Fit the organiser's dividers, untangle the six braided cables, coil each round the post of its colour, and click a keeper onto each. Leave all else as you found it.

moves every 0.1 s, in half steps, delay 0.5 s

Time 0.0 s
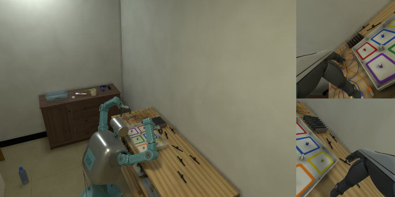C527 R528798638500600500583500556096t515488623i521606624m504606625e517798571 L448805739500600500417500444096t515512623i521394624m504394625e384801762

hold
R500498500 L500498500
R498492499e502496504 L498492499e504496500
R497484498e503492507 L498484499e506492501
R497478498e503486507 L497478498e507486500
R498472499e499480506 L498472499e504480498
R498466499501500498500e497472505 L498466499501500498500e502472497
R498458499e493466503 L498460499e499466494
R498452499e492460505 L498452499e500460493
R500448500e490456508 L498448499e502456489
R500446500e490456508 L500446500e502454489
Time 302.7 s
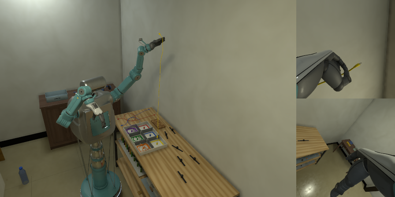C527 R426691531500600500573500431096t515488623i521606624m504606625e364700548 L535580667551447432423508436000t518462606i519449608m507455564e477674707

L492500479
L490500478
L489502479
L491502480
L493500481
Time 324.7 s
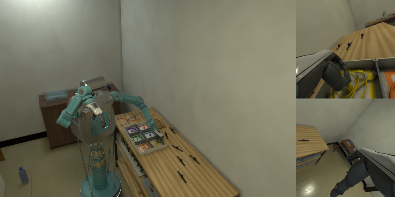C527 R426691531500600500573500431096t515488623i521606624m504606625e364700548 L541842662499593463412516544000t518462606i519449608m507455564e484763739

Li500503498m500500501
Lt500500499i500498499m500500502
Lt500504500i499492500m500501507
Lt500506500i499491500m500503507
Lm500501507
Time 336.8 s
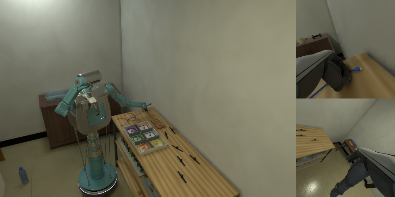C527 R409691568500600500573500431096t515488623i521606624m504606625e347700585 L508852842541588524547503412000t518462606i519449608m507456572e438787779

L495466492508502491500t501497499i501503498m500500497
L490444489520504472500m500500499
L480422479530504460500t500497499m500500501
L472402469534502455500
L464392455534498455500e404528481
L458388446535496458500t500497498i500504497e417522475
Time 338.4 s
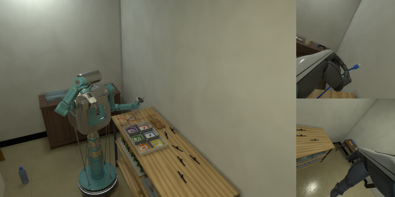C527 R409691568500600500573500431096t515488623i521606624m504606625e347700585 L493798822572525565563517424000t517462607i519449608m507456566e404799768

L478372468506472483500e596490463
L479370469505474484500e602482457
L481370470504478482500e604470465
L482370472504482482500e604454484
L482370472505488480500e600444501
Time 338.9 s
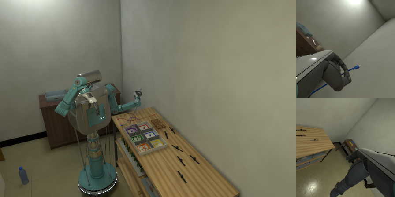C527 R409691568500600500573500431096t515488623i521606624m504606625e347700585 L486764812553489584585506447000t517462607i519449608m507455565e417802761

L483368473505492480500e600432505
L485368474505494480500e596420505
L485368474506498483500e590410506
L487370476507502485500e580406507
L487370476508504486500e572400509
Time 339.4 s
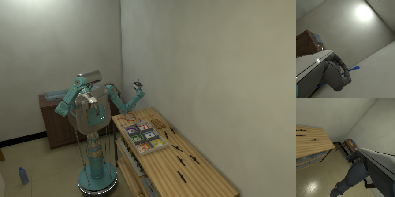C527 R409691568500600500573500431096t515488623i521606624m504606625e347700585 L480730804531480593594494467000t517462607i519449608m507455565e444795752

L489368477511506490500
L489368477513506494500
L489368477517508499500
L489368477521510501500
L490368478524514503500
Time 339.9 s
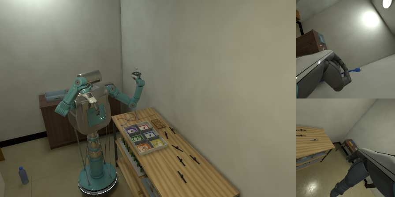C527 R409691568500600500573500431096t515488623i521606624m504606625e347700585 L475693796524471593593478470000t517462607i519449608m507455565e472768754

L491368476525514506500
L492368474526516507500
L492368474526516507500
L493368472526518507500
L493366472526520507500e493408465
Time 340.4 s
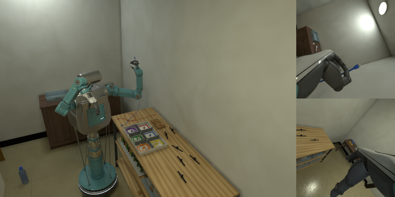C527 R409691568500600500573500431096t515488623i521606624m504606625e347700585 L472661791527461588590479463000t517462607i519449608m507455565e481746754

L494366471523522505500
L493368472521524501500
L494372471519526500500
L494376471515528498500
L495394474511530497500
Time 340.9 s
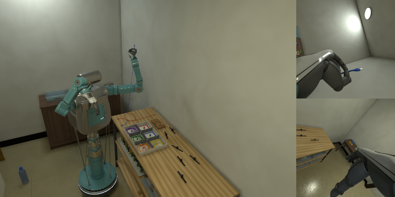C527 R409691568500600500573500431096t515488623i521606624m504606625e347700585 L470627784540447575586493449000t517462607i519449608m507455565e484722747

L495414478507530497500
L499440483504532498500
L500462488502532497500
L501482491499522497500
L500492496
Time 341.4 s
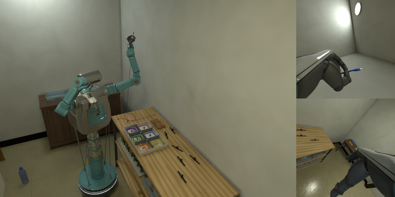C527 R409691568500600500573500431096t515488623i521606624m504606625e347700585 L469593778554438557574503433000t517462607i519449608m507455565e477696736

hold
hold
Lt501497499
Li501503498m500501501
Lm500501502
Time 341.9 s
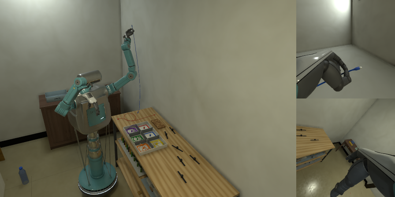C527 R409691568500600500573500431096t515488623i521606624m504606625e347700585 L468579774564435541556503417000t517462607i519449608m507455565e467682729

hold
Lm500500502
hold
hold
hold
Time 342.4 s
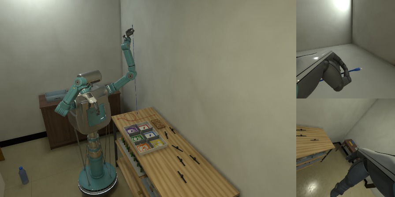C527 R409691568500600500573500431096t515488623i521606624m504606625e347700585 L468578774565435540555503417000t517462607i519449608m507455565e467682729

hold
hold
hold
hold
hold
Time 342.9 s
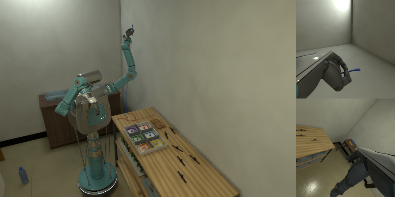C527 R409691568500600500573500431096t515488623i521606624m504606625e347700585 L468579774565435540555503417000t518462607i520449608m507456568e467682729

hold
hold
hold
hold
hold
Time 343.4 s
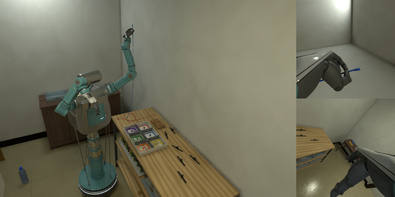C527 R409691568500600500573500431096t515488623i521606624m504606625e347700585 L468579774565435540555503417000t518462607i520449608m507456568e467682729

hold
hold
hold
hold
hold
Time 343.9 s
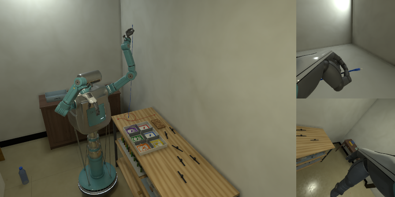C527 R409691568500600500573500431096t515488623i521606624m504606625e347700585 L468579774565435540555503417000t518462607i520449608m507456568e467682729

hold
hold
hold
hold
L503500495500502500500
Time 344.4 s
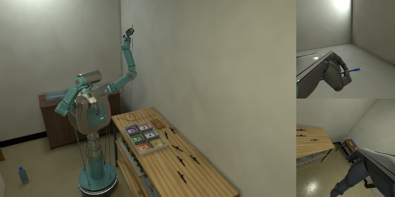C527 R409691568500600500573500431096t515488623i521606624m504606625e347700585 L468579774565435540555503417000t518462607i520449608m507456568e467682729

L508500491500506500500
L513500482499510502500
L518502474498514503500
L527502463499518506500
L535500451499520506500e490496478
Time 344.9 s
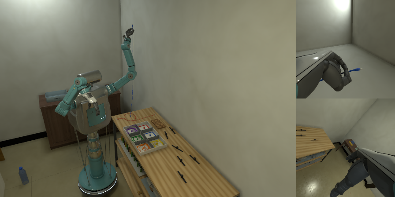C527 R409691568500600500573500431096t515488623i521606624m504606625e347700585 L468579774565435540555503417000t518462607i520449608m507456568e467682729

L543500442499524506500e489496477
L546500437499528506500
L549500432499530506500
L550500430499532506500
L550500430500534507500
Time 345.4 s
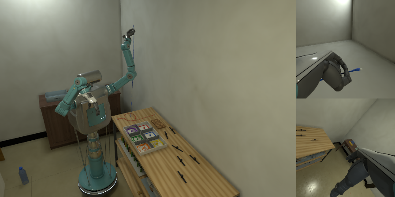C527 R409691568500600500573500431096t515488623i521606624m504606625e347700585 L473579768570437534546503411000t518462607i520449608m507456568e466682725

L552502431501534506500
L552502431501534506500
L552500431502536504500
L550500430502536504500
L550502430503534502500
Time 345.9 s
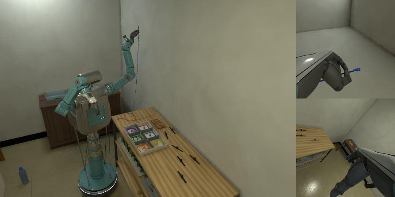C527 R409691568500600500573500431096t515488623i521606624m504606625e347700585 L487579749580442514520504402000t518462607i520449608m507456568e462681716

L552502431504532500500
L554502432503532499500
L551500433503530499500
L548500433504526498500
L544500440504524498500
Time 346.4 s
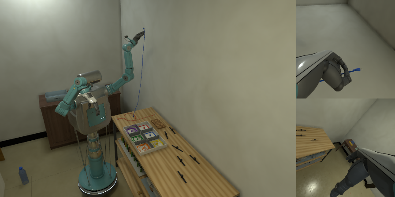C527 R409691568500600500573500431096t515488623i521606624m504606625e347700585 L501579730583445487489506401000t518462607i520449608m507456568e459681710

L540500447504522498500
L530500460505518496500
L524500468505516496500
L518500478503512495500
L510500487503508495500
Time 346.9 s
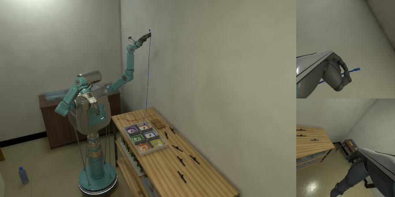C527 R409691568500600500573500431096t515488623i521606624m504606625e347700585 L514580712576445465464509407000t518462607i520449608m507456568e458681709

hold
L500500500501502498500
hold
hold
L502500501
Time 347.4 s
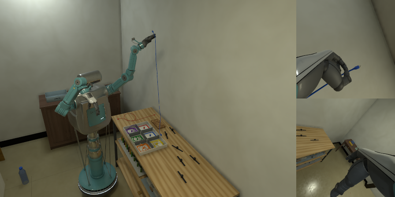C527 R409691568500600500573500431096t515488623i521606624m504606625e347700585 L520580703569444453452513413000t518462607i520449608m507456568e458681709

hold
L500500500
hold
hold
hold
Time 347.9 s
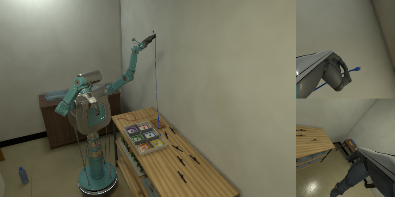C527 R409691568500600500573500431096t515488623i521606624m504606625e347700585 L521580702567444451450515415000t518462607i520449608m507456568e459681709

hold
hold
hold
hold
hold
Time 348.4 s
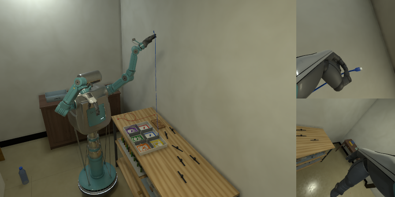C527 R409691568500600500573500431096t515488623i521606624m504606625e347700585 L521580702567444451450515415000t518462607i520449608m507456568e459681709

hold
hold
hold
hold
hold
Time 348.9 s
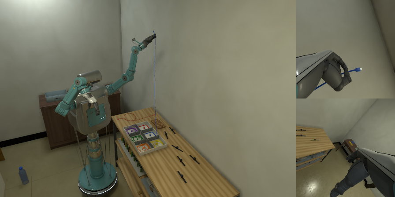C527 R409691568500600500573500431096t515488623i521606624m504606625e347700585 L521580702567444451450515415000t518462607i520449608m507456568e459681709

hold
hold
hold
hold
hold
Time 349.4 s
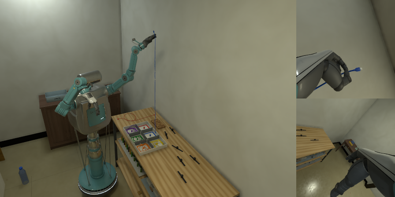C527 R409691568500600500573500431096t515488623i521606624m504606625e347700585 L521580702567444451450515415000t518462607i520449608m507456568e459681709

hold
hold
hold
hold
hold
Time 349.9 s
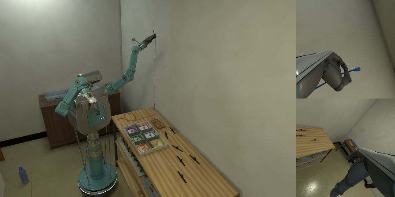C527 R409691568500600500573500431096t515488623i521606624m504606625e347700585 L521580702567444451450515415000t518462607i520449608m507456568e459681709

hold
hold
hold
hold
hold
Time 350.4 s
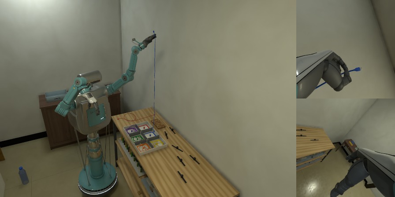C527 R409691568500600500573500431096t515488623i521606624m504606625e347700585 L521580702567444451450515415000t518462607i520449608m507456568e459681709

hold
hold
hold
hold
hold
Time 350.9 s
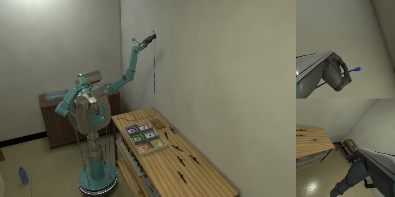C527 R409691568500600500573500431096t515488623i521606624m504606625e347700585 L521580702567444451450515415000t518462607i520449608m507456568e459681709

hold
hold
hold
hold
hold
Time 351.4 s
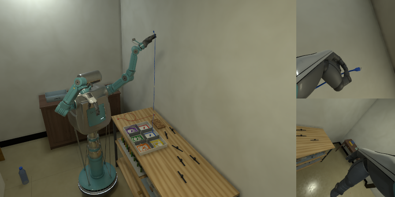C527 R409691568500600500573500431096t515488623i521606624m504606625e347700585 L521580702567444451450515415000t518462607i520449608m507456568e459681709

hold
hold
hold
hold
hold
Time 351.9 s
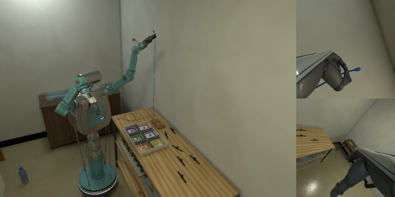C527 R409691568500600500573500431096t515488623i521606624m504606625e347700585 L521580702567444451450515415000t518462607i520449608m507456568e459681709

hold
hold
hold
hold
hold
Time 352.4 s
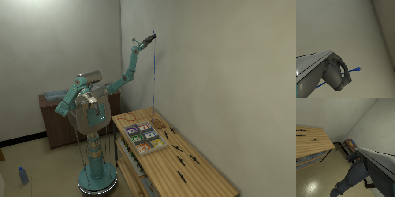C527 R409691568500600500573500431096t515488623i521606624m504606625e347700585 L521580702567444451450515415000t518462607i520449608m507456568e459681709

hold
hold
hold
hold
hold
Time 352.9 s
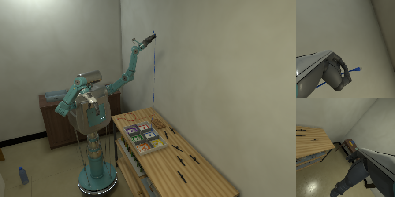C527 R409691568500600500573500431096t515488623i521606624m504606625e347700585 L521580702567444451450515415000t518462607i520449608m507456568e459681709

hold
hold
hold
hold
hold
